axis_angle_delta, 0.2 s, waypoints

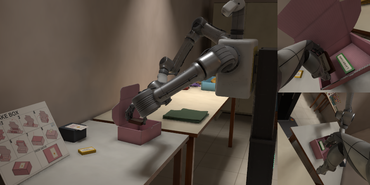R 541 -232 990, 27 9 -96, -36 93 -1, 90, tips 10 -2 134, 25 105 136, 7 104 135, -12 105 132. L 562 58 902, 5 0 -100, -99 15 -5, 80, tips 11 -3 134, 25 -99 136, 7 -99 136, -11 -99 131. Base. Camera -173 1750 1429, 39 -90 -19, -92 -40 2

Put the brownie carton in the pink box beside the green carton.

right position: 0.0 0.0 0.0; rotation: -1.00 0.02 0.00 0.1; gripper: 9.1; thumb: 0.0 0.0 0.0; index: 0.0 0.0 0.0; middle: 0.0 0.0 0.0; ring: 0.0 -0.1 0.0
left position: 0.5 0.0 -3.9; rotation: 0.34 0.94 0.00 1.2; gripper: 6.6; thumb: -0.2 -1.1 0.0; index: -0.1 0.5 0.0; middle: 0.0 0.4 0.0; ring: 0.0 0.1 0.0
base: 0.0 0.0 0.0
